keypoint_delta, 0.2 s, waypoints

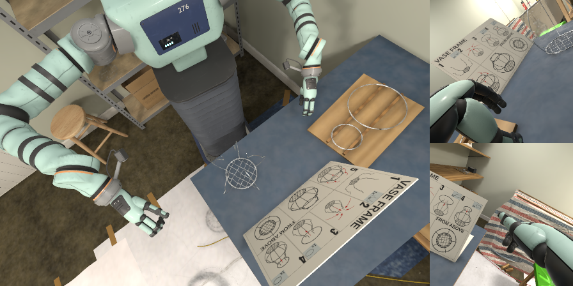R -249 520 33, 36 93 6, 48 -13 -87, 0, tips 54 80 67, 19 68 88, 4 70 93. L 183 750 403, -9 96 -27, -7 27 96, 42, tips 13 -13 105, 17 -68 106, 4 -67 106. Base. Camera 1652, -19 92 35, 98 20 0

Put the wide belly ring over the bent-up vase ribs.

R501501499499499502499499502t500500500i500500500m500500500 L543499515507497491517511527t500491500i500510500m500510500 B500500500
